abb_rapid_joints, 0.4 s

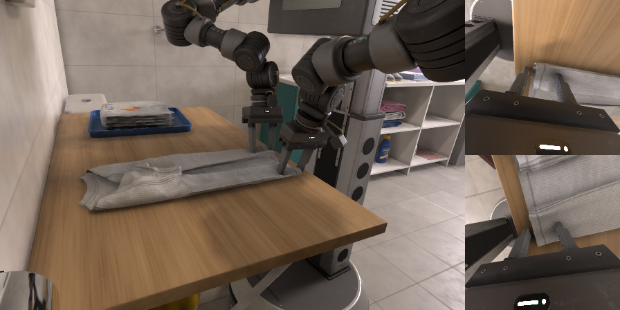R joints 66 -2 -119 117 -62 -46 118, 256 14 16, 9 25 -96, 99 -12 6, 52. L joints 60 36 -111 128 -52 -43 69, 274 156 16, 3 -26 -96, 99 -11 6, 51. Torso joints 827. Base. Camera 772 653 318, -50 -78 -37, -85 52 5
T_ROB_R: MoveAbsJ [65.7,-1.8,-119.5,117.4,-62.1,-45.5,118.5], vmax, fine, tool0;
T_ROB_R: g_MoveTo 51.6;
T_ROB_L: MoveAbsJ [59.9,36.2,-111.5,128.3,-51.9,-43.0,69.1], vmax, fine, tool0;
T_ROB_L: g_MoveTo 50.7;
Set_torso [826.7];
Set_base [0.0,0.0,0.0];

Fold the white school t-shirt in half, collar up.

T_ROB_R: MoveAbsJ [65.5,-0.9,-119.2,116.6,-60.9,-44.9,116.3], vmax, fine, tool0;
T_ROB_R: g_MoveTo 43.2;
T_ROB_L: MoveAbsJ [60.0,36.1,-111.2,127.4,-51.7,-41.8,68.3], vmax, fine, tool0;
T_ROB_L: g_MoveTo 43.8;
